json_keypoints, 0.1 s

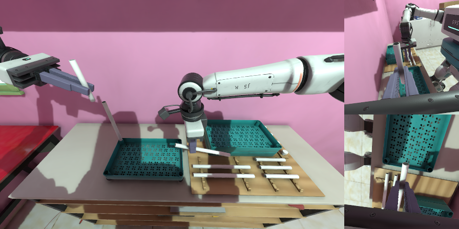R 422 -80 127, -2 -12 -99, 100 2 -2, 13. L 486 268 350, -4 -91 -42, -100 4 0, 13. Base. Head 0 40. Camera 156 -1 519, 77 0 -64, 0 -100 0
{"right": {"points": [424.2, -65.7, 246.4, 405.3, -80.1, 127.6, 438.7, -79.5, 126.9]}, "left": {"points": [491.0, 376.8, 400.7, 469.6, 268.8, 350.2, 503.0, 267.3, 350.2]}, "base": [0.0, 0.0, 0.000], "head": [0.001, 0.691]}

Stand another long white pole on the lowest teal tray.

{"right": {"points": [419.1, -47.9, 275.9, 405.4, -43.5, 156.3, 425.4, -42.8, 155.7]}, "left": {"points": [446.7, 397.6, 404.8, 425.3, 290.4, 354.2, 445.4, 288.3, 354.3]}}
